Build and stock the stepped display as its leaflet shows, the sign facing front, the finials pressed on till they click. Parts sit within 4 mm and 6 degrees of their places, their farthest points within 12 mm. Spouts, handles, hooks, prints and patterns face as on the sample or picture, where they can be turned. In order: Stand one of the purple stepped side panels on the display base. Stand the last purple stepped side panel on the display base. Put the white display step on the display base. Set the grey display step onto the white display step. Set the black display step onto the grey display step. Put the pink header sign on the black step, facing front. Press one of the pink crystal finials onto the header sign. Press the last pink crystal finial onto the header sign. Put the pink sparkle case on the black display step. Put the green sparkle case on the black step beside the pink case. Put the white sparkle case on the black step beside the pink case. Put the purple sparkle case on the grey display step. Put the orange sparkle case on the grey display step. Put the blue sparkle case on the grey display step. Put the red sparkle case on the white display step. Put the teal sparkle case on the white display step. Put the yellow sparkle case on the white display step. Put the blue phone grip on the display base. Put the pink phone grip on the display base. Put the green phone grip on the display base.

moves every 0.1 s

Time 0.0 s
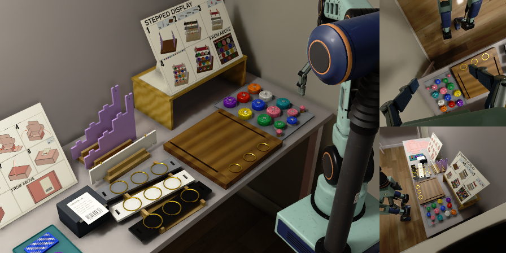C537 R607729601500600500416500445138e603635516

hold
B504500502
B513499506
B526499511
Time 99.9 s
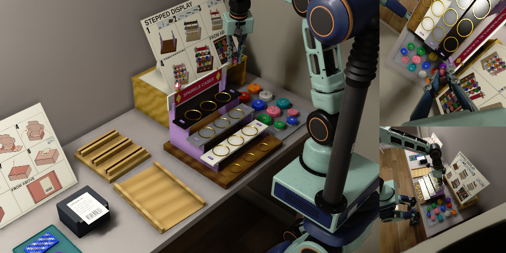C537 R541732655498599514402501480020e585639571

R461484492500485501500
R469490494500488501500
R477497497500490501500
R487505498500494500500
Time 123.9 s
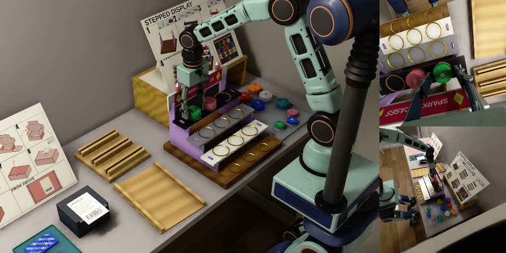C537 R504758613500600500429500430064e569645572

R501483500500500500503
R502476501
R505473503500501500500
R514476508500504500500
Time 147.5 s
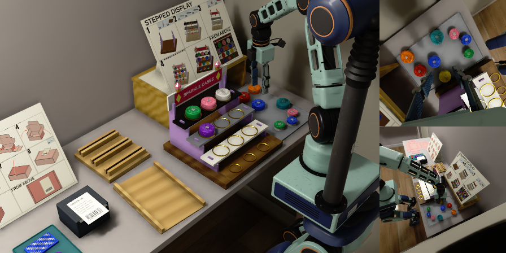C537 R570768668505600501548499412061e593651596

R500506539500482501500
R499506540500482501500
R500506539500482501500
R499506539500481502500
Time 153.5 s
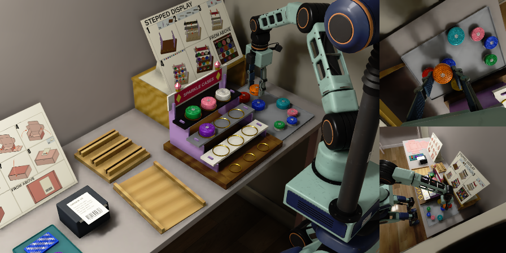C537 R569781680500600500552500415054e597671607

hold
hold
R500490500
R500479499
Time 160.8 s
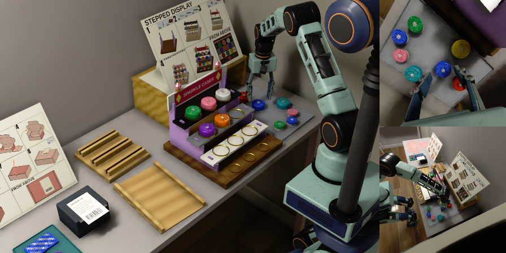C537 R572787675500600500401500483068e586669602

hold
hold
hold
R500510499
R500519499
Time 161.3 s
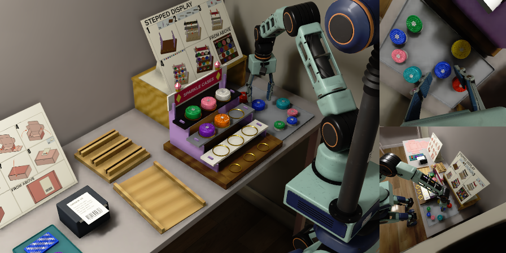C537 R572790675500600500401500483068e586670602

R500522500
R500517500
R500509500
R500503500
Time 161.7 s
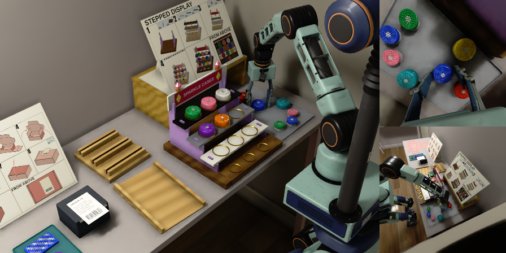C537 R572796675500600500401500483068e585673605

hold
R500500500500500500483
hold
hold
hold
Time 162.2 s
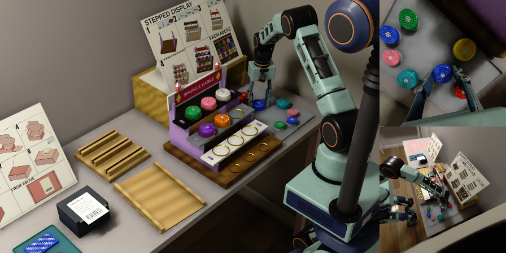C537 R572796675500600500401500483054e585674605

hold
hold
R500500500500500500496
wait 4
R500492500
R500482500
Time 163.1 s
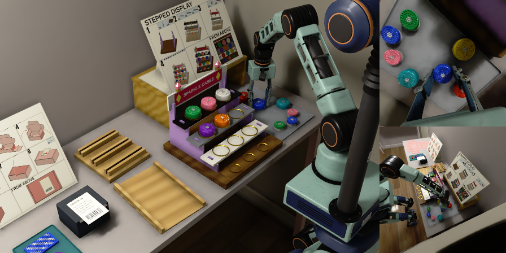C537 R572793675500600500401500483054e585673604

R500471499
R500465496500499500500
R500461487500496500500
R501461477500493500500
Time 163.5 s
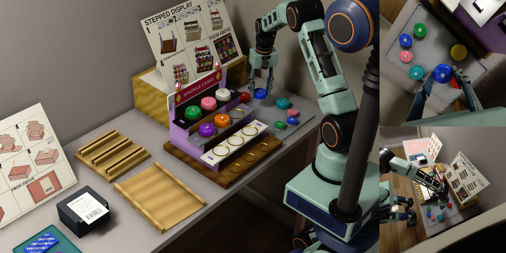C537 R572778671500600501402500479054e587664598

R501468466499491500500
R501476457499489499500
R497481453499487499500
R490481453499486500500
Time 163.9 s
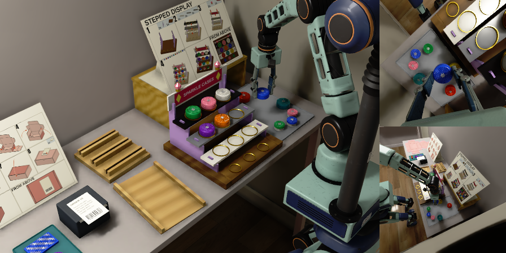C537 R571767653500600501408500462054e591650583

R483482457499485500500
R475482459498484500500
R469482465498485500500
R463483471499486500500
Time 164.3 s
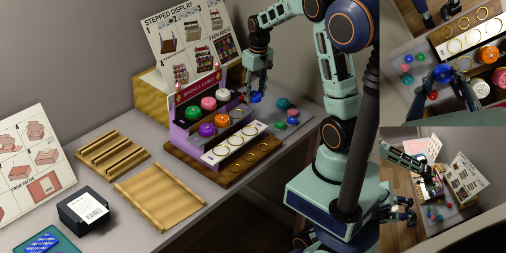C537 R559759636500600500419500442054e592643570

R462489476500488500500
R466497481500490500500
R474509487499492500500
R483519491499494500500
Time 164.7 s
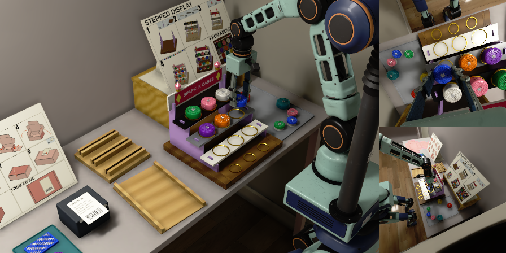C537 R546760629501600500428500431054e588642567

R491521496
R497516498
R499509499
hold
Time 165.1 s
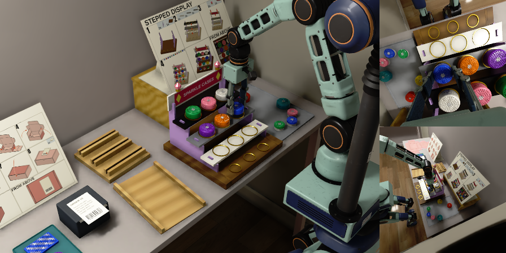C537 R544766628500600499429500430054e586644570

hold
hold
R501503501500500501500
R501507501
R501508501
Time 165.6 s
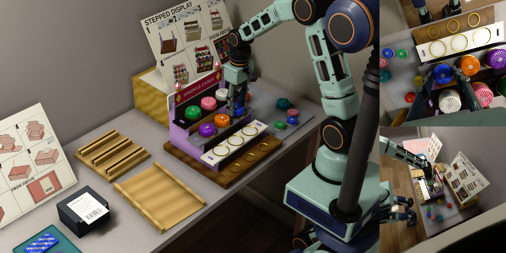C537 R544767628499600499429499429054e586645571

R500507500
R500504500
R500501500501500500510
hold
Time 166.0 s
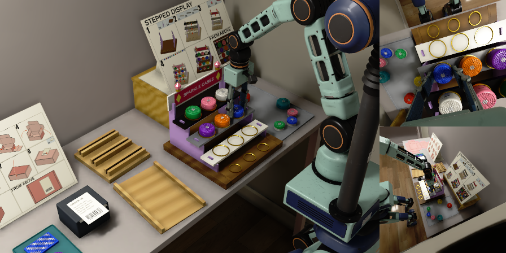C537 R544769628499600500429500430062e585645571

hold
hold
hold
hold
R500492500
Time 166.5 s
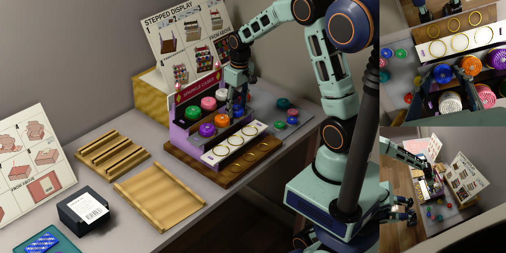C537 R544769628499600500429500430064e585645571

R500483500
R500475500
R501471501499501500500
R504469505499504500500
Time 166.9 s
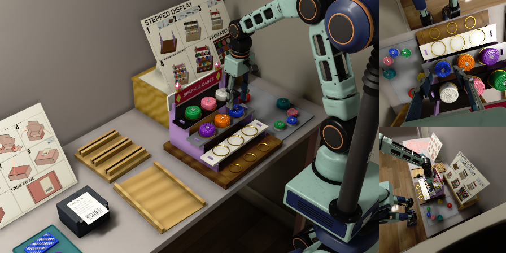C537 R545757629499600500428499431064e588643567

R509469511500507500500
R514479517500511500500
R518490522500515500500
R521501525499517500500
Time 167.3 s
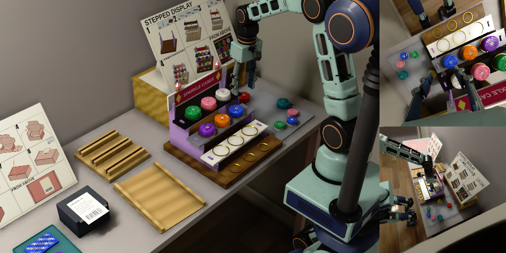C537 R551750636499600500417499445064e591641566

R522507526500517500500
R521510527500518499500
R519510528500518499500
R516510528500518500500
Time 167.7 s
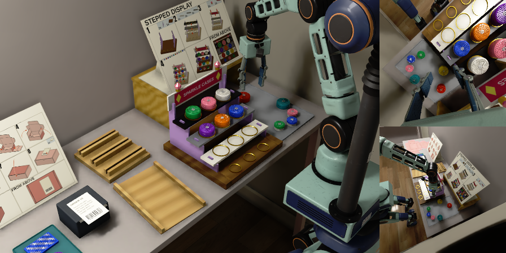C537 R560754648500600499405499469064e590645573

R513510528501518500500
R509510529501518500500
R506510530501518500500
R502509531500518500500
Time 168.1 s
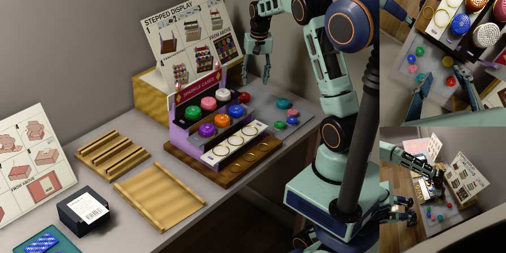C537 R564758661499600499400499497064e587651582

R499509531500518499500
R495510532501518499500
R493511533501518500500
R491513533501518500500
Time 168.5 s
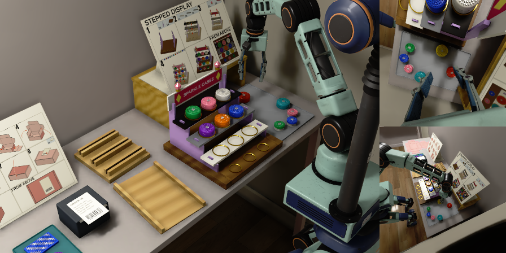C537 R562763675500600499403500525064e582661593

R490517534501518500500
R489526531501517500500
R491535528501515500500
R494540520501510501500
